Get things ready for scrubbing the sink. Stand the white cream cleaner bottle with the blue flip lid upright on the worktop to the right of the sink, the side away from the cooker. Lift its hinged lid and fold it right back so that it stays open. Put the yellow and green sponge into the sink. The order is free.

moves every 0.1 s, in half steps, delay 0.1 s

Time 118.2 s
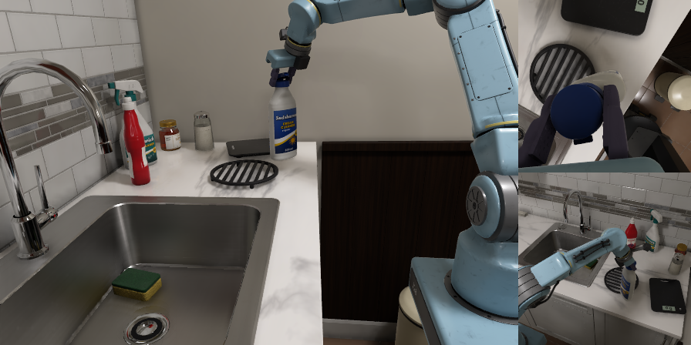C521 R520535518475587543586500551042e599490449

R512518526
R506528510499502502500
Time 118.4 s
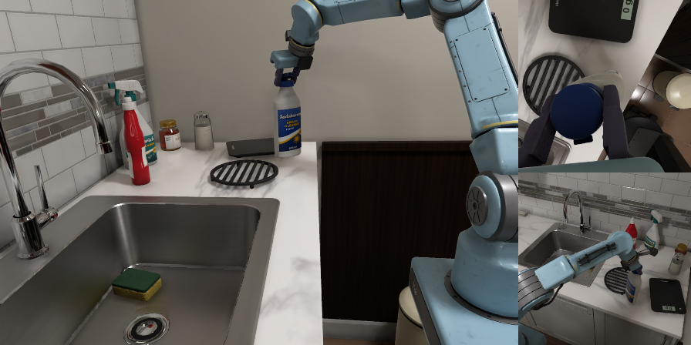C521 R522537523476587544588500547042e599492451

R502526499
R501520496
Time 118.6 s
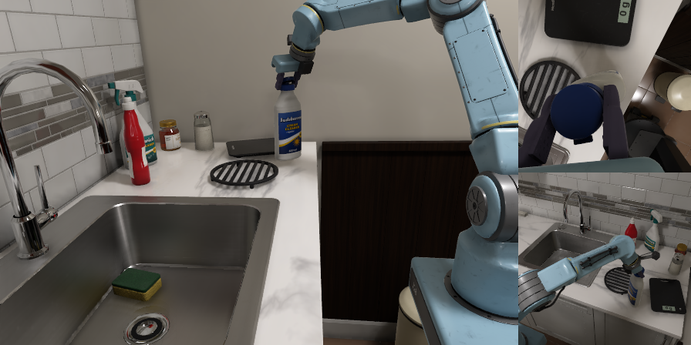C521 R522541524477587544588500547042e599492452

R501514496
R501512498
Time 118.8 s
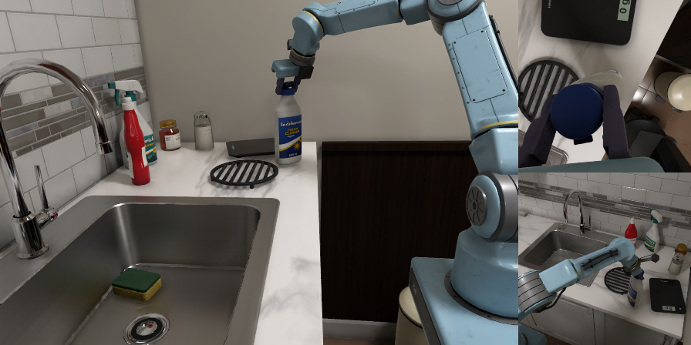C521 R522543523476587544588500547042e599493452

R501506498
hold
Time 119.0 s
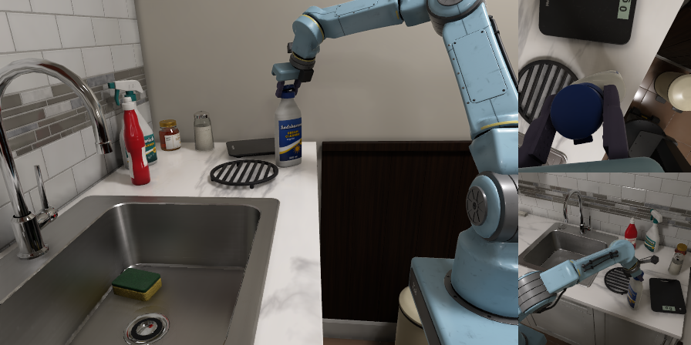C521 R522544523477587544588500547042e599493452

hold
hold
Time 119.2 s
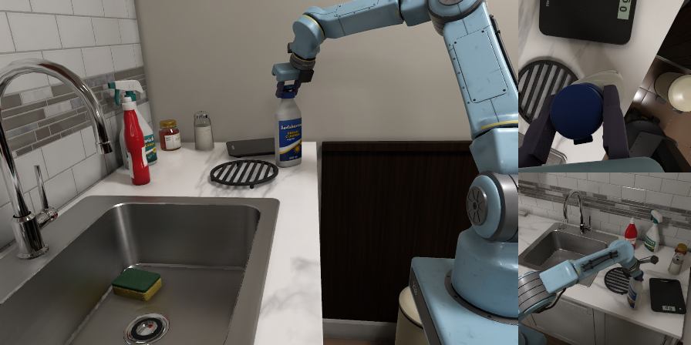C521 R523544523476586544588500547042e600492452

R500502500500500500521
R500500500
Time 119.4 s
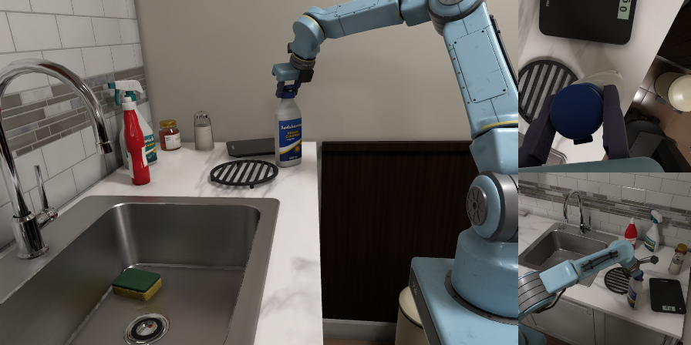C521 R523544523476586545588500547044e600492452

R506496500e510502503
R512492495501502502500
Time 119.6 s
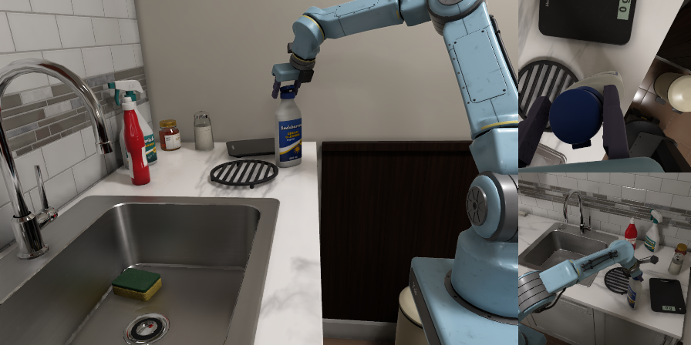C521 R523544523476586545588500547063e600492452

R515492483511504505500
R513490468519504507500
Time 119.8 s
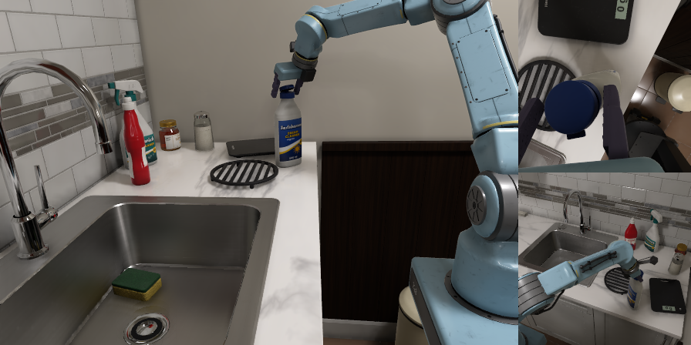C521 R524543522476584548589500545063e602490449

R511488459522506510500
R507488458524508512500
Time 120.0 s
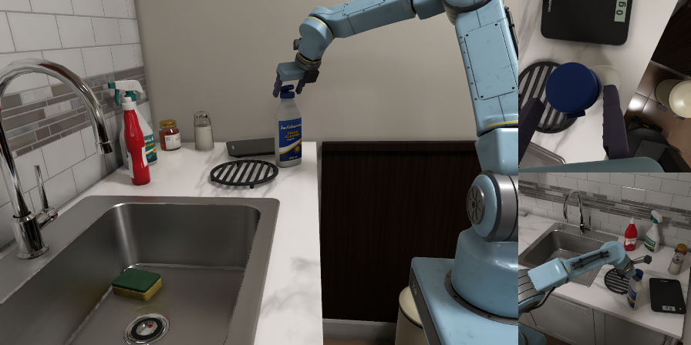C521 R526542517474579555590500543063e604486443

R501488459524508512500
R492490469520506510500
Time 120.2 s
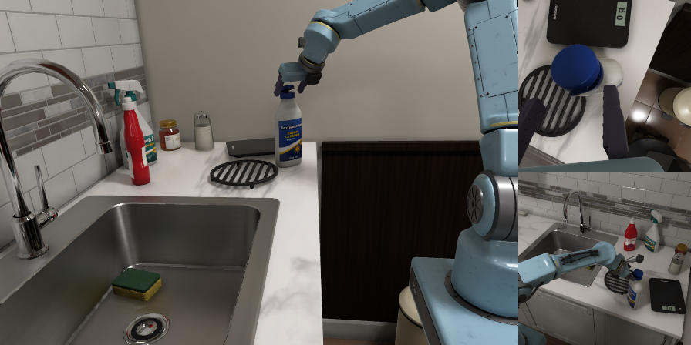C521 R526541513472573563591500541063e604481435

R484498492513504506500
R478504511
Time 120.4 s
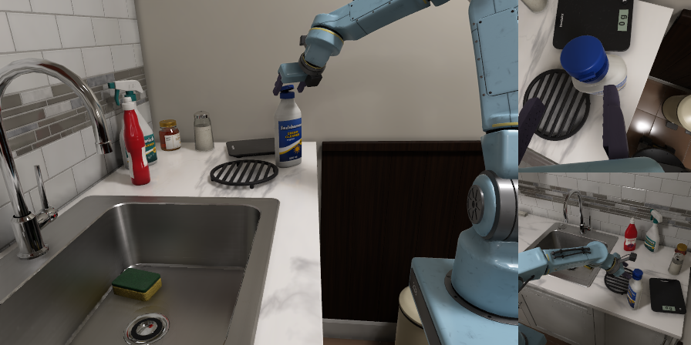C521 R524540511472569567592500539063e602480431

R480496522
R484482521
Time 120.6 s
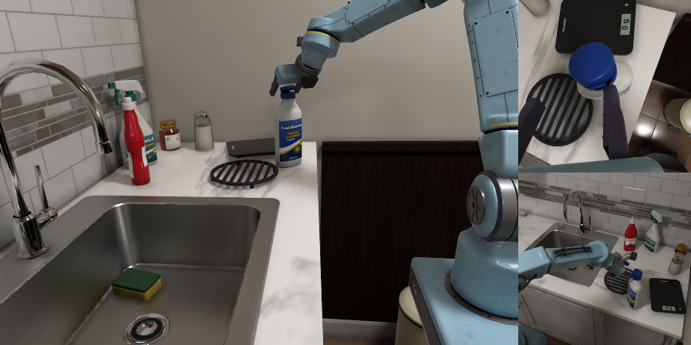C521 R522540513472568567592500539063e600481434

R486474521498500499500
R486474521494498498500
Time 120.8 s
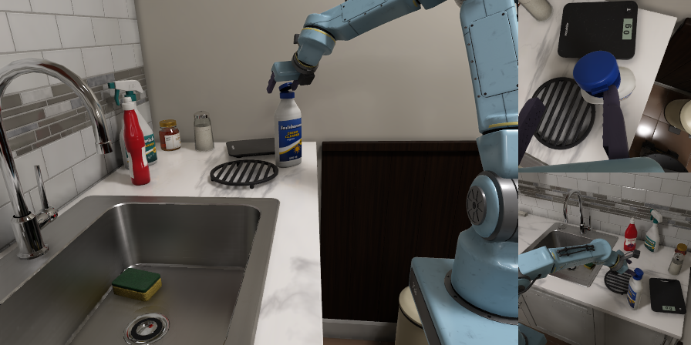C521 R521537516472569567592500539063e600482436

R485480525492498498500
R485486527494500498500
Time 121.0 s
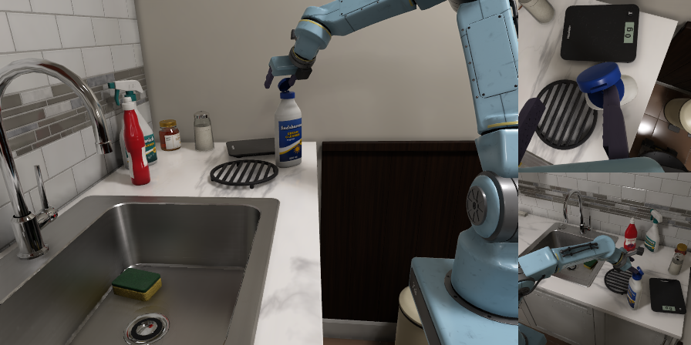C521 R519535518472571565592500540063e599484439

R484494531495500497500
R484500531495500497500
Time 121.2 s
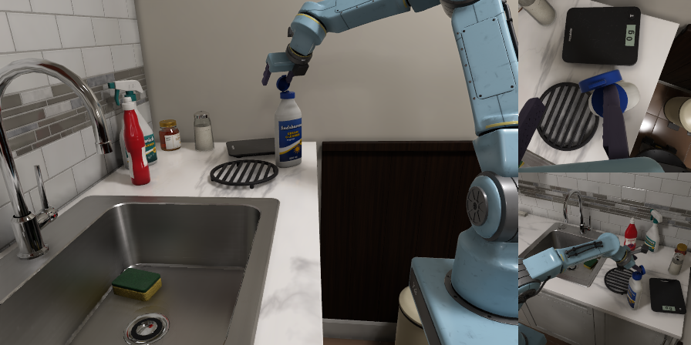C521 R517534522473573563592500540063e597486443

R484508531495500497500
R485514527494500498500
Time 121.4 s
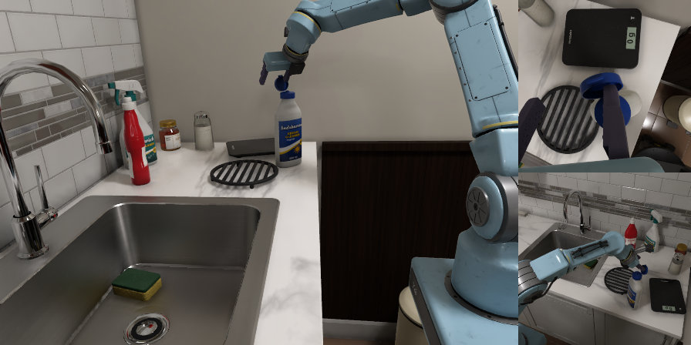C521 R515535525474574562592500539063e595489446

R489516520494500498500
R494514513494500498500
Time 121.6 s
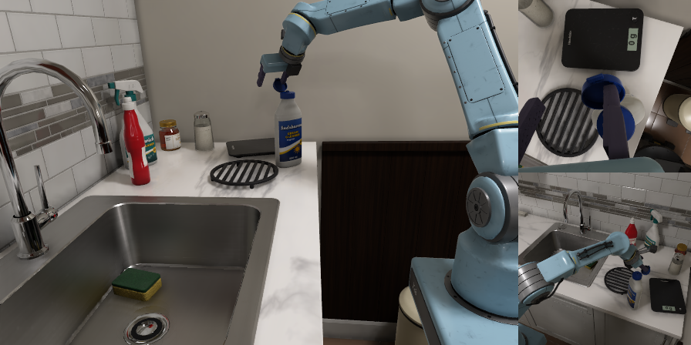C521 R514537527474576560592500539063e593491449

R496508507
hold
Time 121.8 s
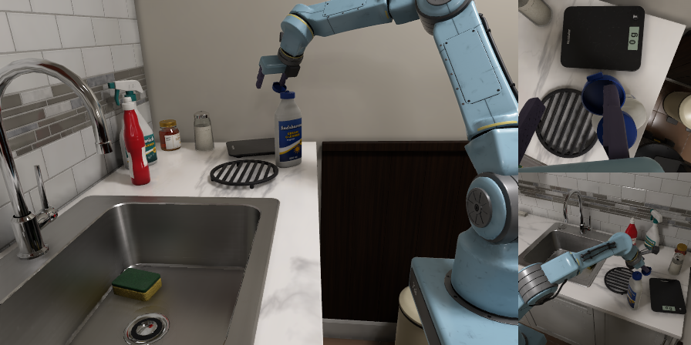C521 R514537528474577559592501539063e593492451

hold
R504486493500500500509e507496496
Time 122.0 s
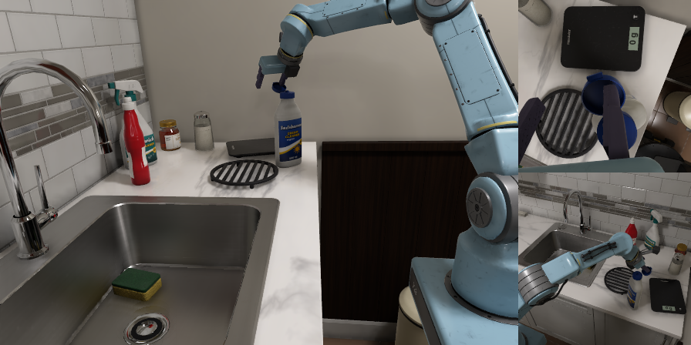C521 R514537528474577559592501539063e593492451

R508468484e510488486
R511448474498500499500e508482477
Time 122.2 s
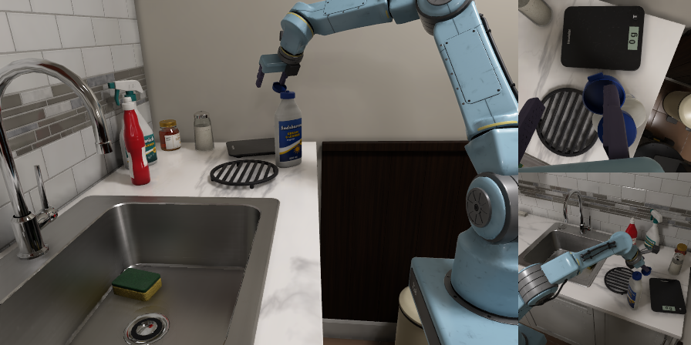C521 R515534527474577559592501540071e594491449

R512434470495500497500e505480474
R513424468491500495500e500482475
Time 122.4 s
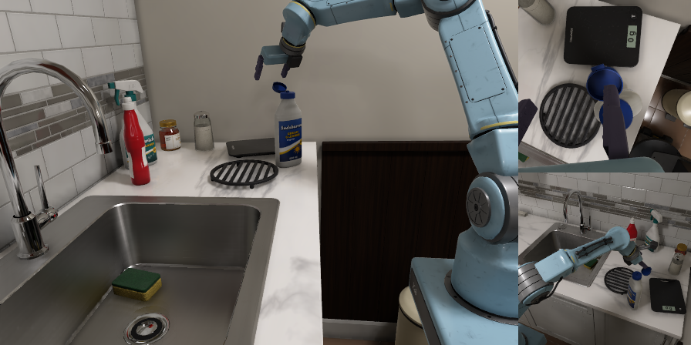C521 R516527523475578557592500540072e595489446

R513422468491500495500e497484474
R510438472492500498500
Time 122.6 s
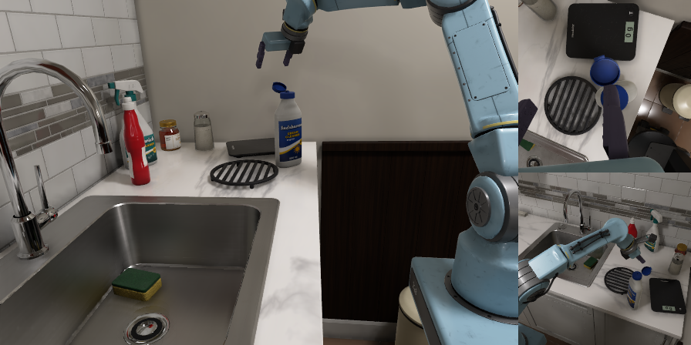C521 R517519520476580555592500540072e594487444

R507458481494500498500
R504480493
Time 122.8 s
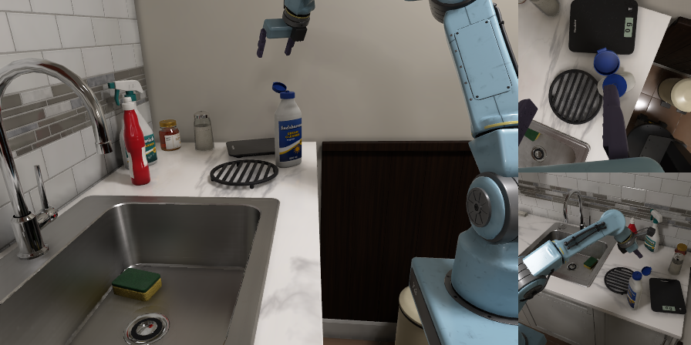C521 R518514518477582553592501540072e594486442

hold
hold
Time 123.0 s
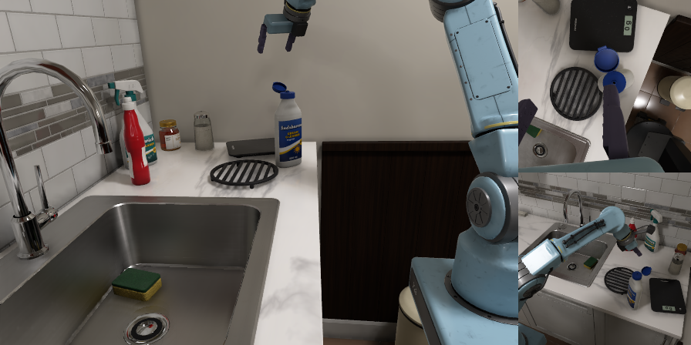C521 R518513517477582553592500540072e594486442

hold
hold
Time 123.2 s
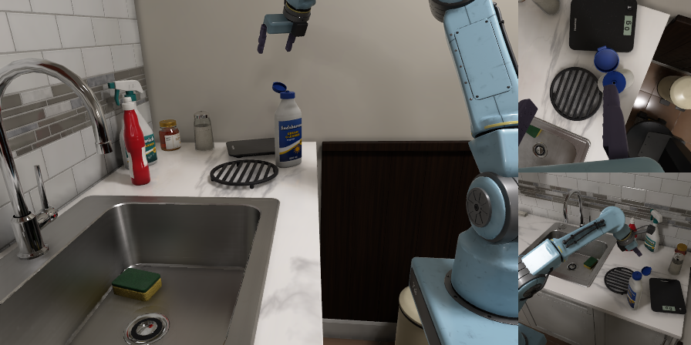C521 R518513517477582553592500540072e594486442

hold
hold
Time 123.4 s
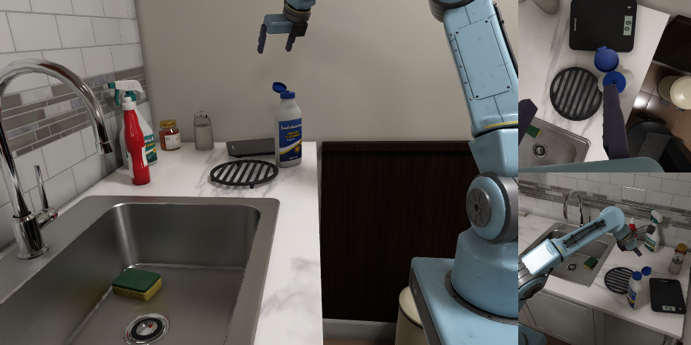C521 R518513518477582553592500540072e594486442

hold
hold
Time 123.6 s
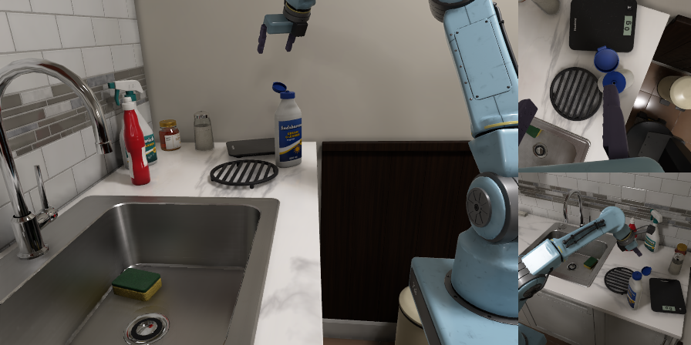C521 R518513518477582553592500540072e594486442

done
